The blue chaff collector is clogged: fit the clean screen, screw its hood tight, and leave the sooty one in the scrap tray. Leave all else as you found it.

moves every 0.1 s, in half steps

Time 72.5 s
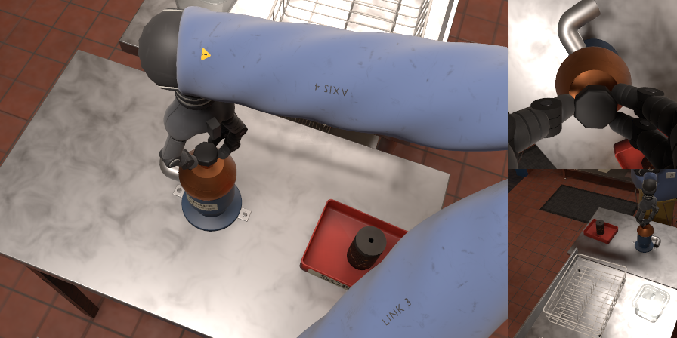C564 R485711362500600500582500557032t500473676i515528678m485528678e572590303

R499504497
hold
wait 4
R498496496
hold
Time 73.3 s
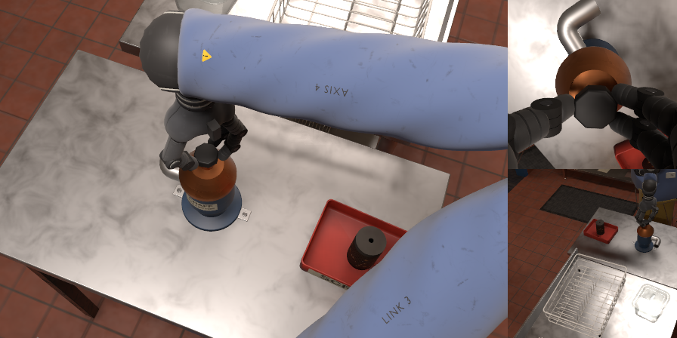C564 R485712362500600500582500557032t500473676i515528678m485528678e572591303

hold
hold
R499502497
R499508497
R499510497
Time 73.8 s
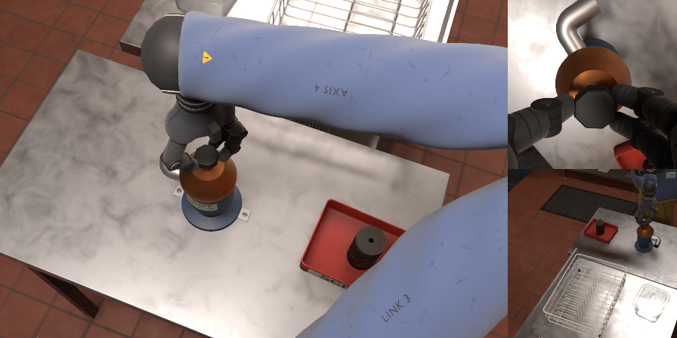C564 R485714362500600500582500557032t500473676i515528678m485528678e572591304

R498508496t500527489i500477492m500477492
R498506496
R498502496
R499502497
hold
